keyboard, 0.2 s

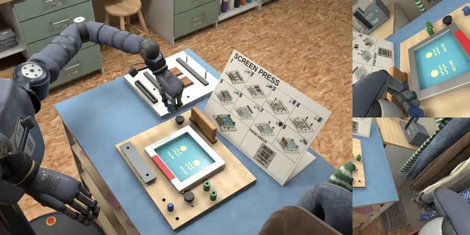R -236 734 425, 0 100 0, 99 0 -15, 96, tips 15 -12 123, 21 106 124, 4 106 125, -13 107 122, -28 104 102. L -20 952 964, 1 100 0, -76 0 65, 14, tips 15 -30 125, 24 -59 126, 6 -59 125, -10 -42 58, -21 -41 53. Base. Camera 1933, 0 72 69, 100 0 0

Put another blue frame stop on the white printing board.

L> a11 f3 w49 e5 x14 thumb 0 1 0 middle 0 -1 0 ring 0 0 1
